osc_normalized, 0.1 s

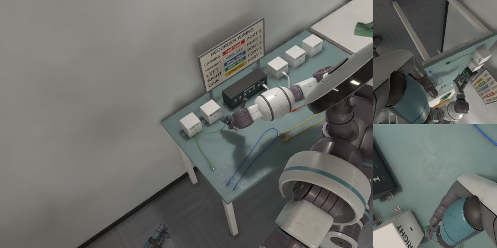R 627 -239 82, 91 -8 -40, -41 -24 -88, 0, tips 24 46 153, 24 69 155, 9 56 79. L 538 433 215, -4 -91 41, -3 41 91, 11, tips 21 -36 153, 23 -80 155, 9 -54 93. Base. Camera -31 666 1560, 45 -43 -79, -83 -52 -19

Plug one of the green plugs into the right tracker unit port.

[-0.014, 0.009, 0.003, -0.099, 0.048, 0.028, 1.00, 0.000, 0.000, 0.000, 0.000, 0.000, 0.000, 0.000, 0.000, 0.000, 0.000, 0.000, 0.000, 0.000, 0.000, 0.000, 0.82, 0.000, 0.000, 0.000, 0.000, 0.000, 0.000, 0.000, 0.000, 0.000, 0.000, 0.000, 0.000]
